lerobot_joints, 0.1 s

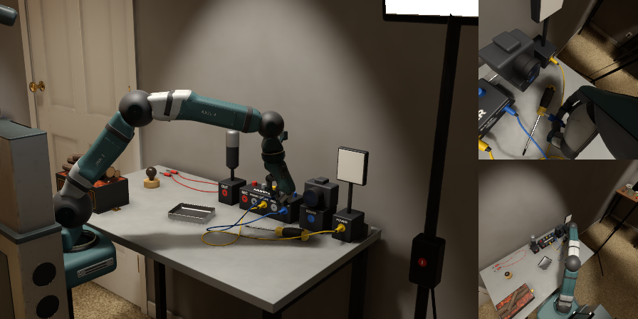R joints 44 29 74 70 48, 491 -372 116, 10 53 -84, 2 -85 -53, 0, tips 19 35 106, 19 55 108, 7 45 63. Torso joints 411. Camera -636 -1294 669, 70 66 -28, 69 -73 1
{"j1.pos": 44.3, "j2.pos": 28.7, "j3.pos": 74.4, "j4.pos": 69.6, "j5.pos": 48.1, "grip.pos": 0, "thumb_x.pos": 18.7, "thumb_y.pos": 35.2, "thumb_z.pos": 106.0, "index_x.pos": 18.7, "index_y.pos": 55.2, "index_z.pos": 107.7, "middle_x.pos": 6.6, "middle_y.pos": 45.2, "middle_z.pos": 62.7, "t1.pos": 411.1}

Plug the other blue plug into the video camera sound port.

{"j1.pos": 44.8, "j2.pos": 40.0, "j3.pos": 61.1, "j4.pos": 74.0, "j5.pos": 49.4, "grip.pos": 0, "thumb_x.pos": 20.2, "thumb_y.pos": 52.0, "thumb_z.pos": 95.9, "index_x.pos": 22.5, "index_y.pos": 39.6, "index_z.pos": 96.3, "middle_x.pos": 6.6, "middle_y.pos": 45.2, "middle_z.pos": 62.9, "t1.pos": 411.1}
